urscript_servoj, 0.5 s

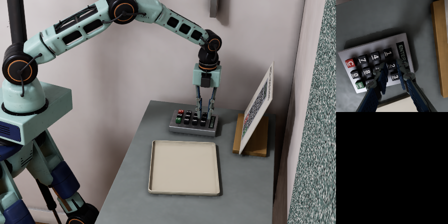R joints -36 56 12 68 -11 57 124, 493 425 63, 0 1 -100, 97 26 0, 23. Torso joints 352. Base. Camera 1106 -1253 1067, -36 79 -49, 90 43 3
servoj([-0.6247, 0.9710, 0.2095, 1.1844, -0.1979, 1.0013, 2.1572])
rq_move(213)
set_torso([0.352])
set_base([0.000, 0.000, 0.0000])

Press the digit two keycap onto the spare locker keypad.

servoj([-0.6243, 0.9629, 0.2099, 1.1858, -0.1960, 1.0071, 2.1565])
rq_move(255)
